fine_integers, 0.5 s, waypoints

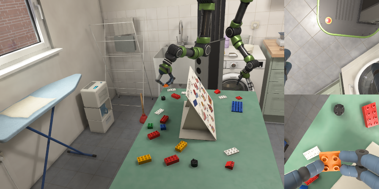R 206 -677 1032, -1 -6 -100, 4 100 -6, 21, tips 0 -19 129, 12 19 131, -12 19 131. L 104 219 722, 4 0 -100, -100 0 -4, 126, tips 0 75 145, 12 -74 147, -12 -74 147. Base. Camera 1329 -1341 1627, -82 36 -44, 44 89 -11
20604,-67747,103228,-633,-31344,965,2106,0,-1915,12875,1152,1903,13074,-1151,1899,13076,10360,21916,72157,-22001,22089,-467,12610,0,7516,14544,1151,-7404,14656,-1152,-7404,14656,0,0,0

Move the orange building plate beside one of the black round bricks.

18111,-69742,89860,-1750,-31246,1119,645,0,-1560,12763,1151,1577,13057,-1152,1581,13065,10378,21922,72150,-22003,22090,-451,12610,0,7519,14542,1151,-7410,14652,-1152,-7410,14652,-43,-10,0
